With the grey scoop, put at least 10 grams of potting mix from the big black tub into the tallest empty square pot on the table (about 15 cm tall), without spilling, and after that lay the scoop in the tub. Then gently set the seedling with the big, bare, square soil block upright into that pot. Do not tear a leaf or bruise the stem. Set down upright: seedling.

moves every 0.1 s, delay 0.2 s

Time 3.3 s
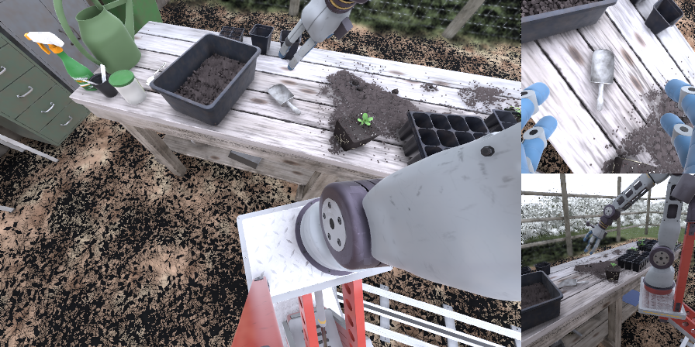C565 R530564370489580559572466560106t518438648i518560648m482560648r482440648e543461255

R496516515501467477500i500504499m500504499r500496499
R497517513501467477500
R498517512501467477500
R497519513501466477500
R496520514500466478500
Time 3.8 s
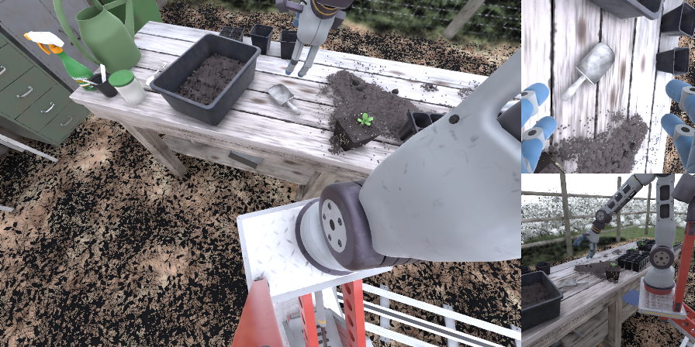C565 R528572379491583554509446584110t518437647i518562647m482562647r482438647e542461271

R496521516498466478500
R496522517496466479500
R496523517494465479500
R496523517493465480500
R495524517492465481500
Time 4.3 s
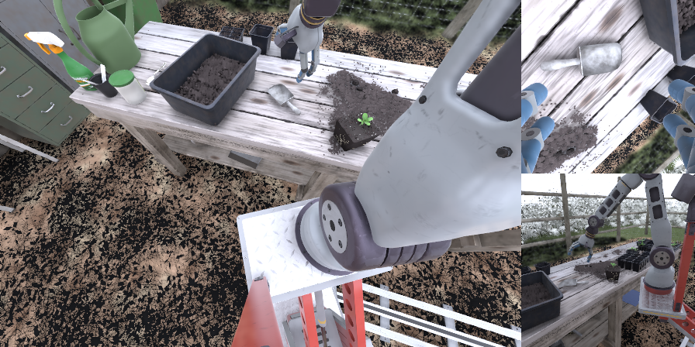C565 R526582386493588547442458570112t518436647i518564647m482564647r482436647e539464286

R496525517491465482500
R496526516491465483500
R496526516490465483500
R495527516488465484500
R495527516487465485500
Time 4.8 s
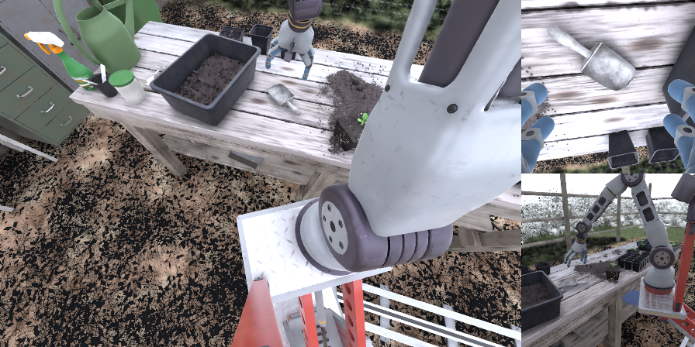C565 R525595394499595530403491523112t518436646i518564647m482564647r482436647e536471306

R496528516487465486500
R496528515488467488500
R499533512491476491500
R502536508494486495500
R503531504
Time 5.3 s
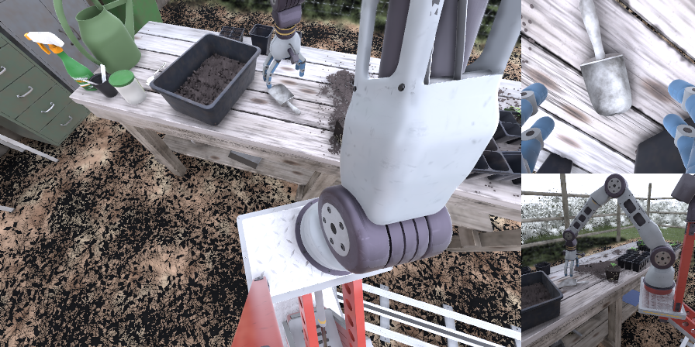C565 R523609401510599511408514463112t518436646i518564647m482564647r482436647e530483325

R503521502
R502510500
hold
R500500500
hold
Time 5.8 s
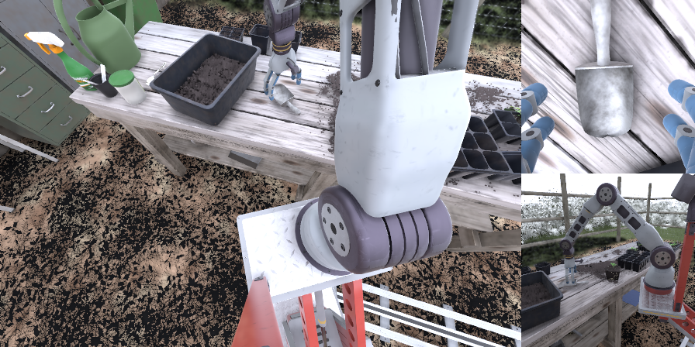C565 R524622403513599507414515451112t518436646i518564647m482564647r482436647e528491334

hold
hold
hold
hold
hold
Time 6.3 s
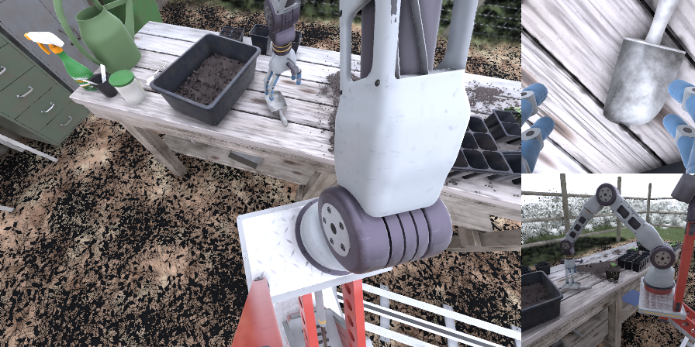C565 R524622403513599508414515451112t518436647i518564647m482564647r482436647e528491334

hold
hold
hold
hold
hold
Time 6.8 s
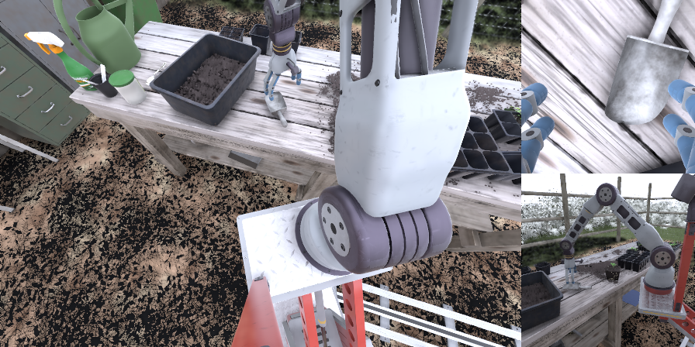C565 R524622403513599508414515451112t518436646i518564647m482564647r482436647e528491334

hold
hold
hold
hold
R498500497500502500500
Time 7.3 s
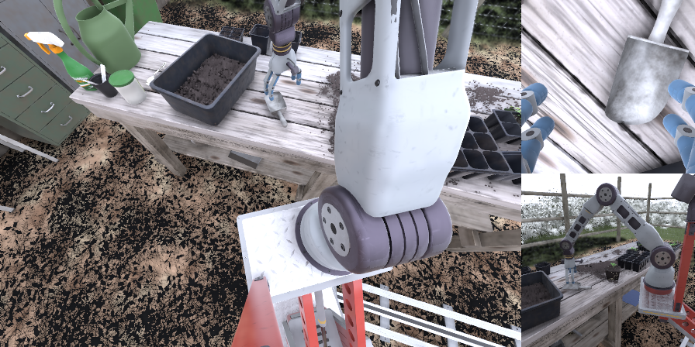C565 R524622403513599508414515451112t518436646i518564647m482564647r482436647e528491334

R495500494500504500500
R490501487500508500500
R487501482500512500500
R485501479500514500500
R486501479500514500500
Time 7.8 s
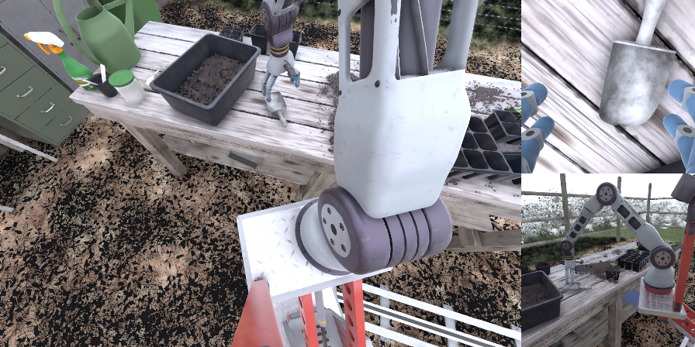C565 R522622400514599507411515458112t518436646i518564647m482564647r482436647e527491333

R488501484500511500500
R492500489500507500500
hold
hold
hold
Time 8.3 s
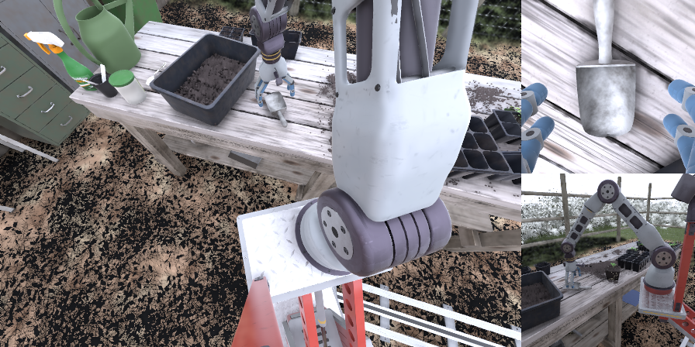C565 R516622392515599504404516475112t518436646i518564647m482564647r482436647e523488330

R501506500t500504500i500498500m500498500r500502500
R502512500500501500500t500507500i500495500m500495500r500505500
R503521501
R503526501500501500500t500503500i500495500m500495500r500505500
R504525501t500501500i500495500m500496500r500504500
R503519501500501500500
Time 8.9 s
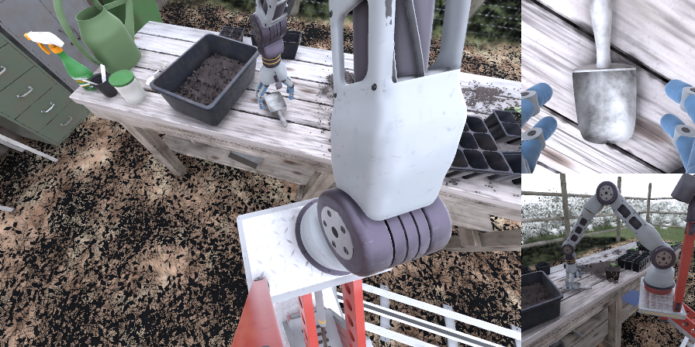C565 R516626392515599504404516476102t518442646i518560647m482560647r482440647e522491332

R503514501t500502500i500498500m500498500r500502500
R502513501t500504501i500490501m500490501r500510501
R502511500t500499500i500499500m500499500r500501500
R501508500t500501500i500497500m500497500r500503500
R501506500t500499500i500505500m500504500r500496500
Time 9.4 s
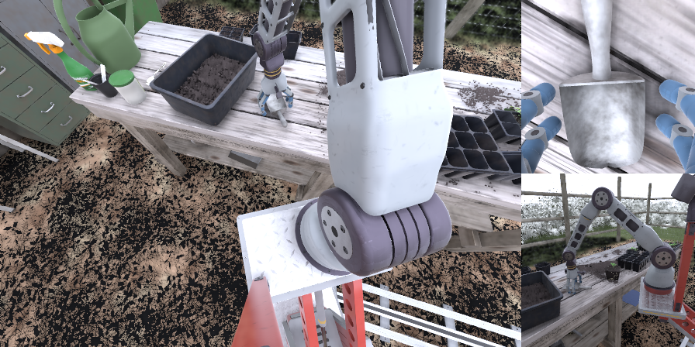C565 R518636392515599504404516477094t518445647i518554647m482555647r482445647e522496338

Ri500505500m500504500r500497500
Ri500506500m500505500
R500505500i500506500m500506500
Ri500507500
R499504500t500505499i500497500m500497500r500502499
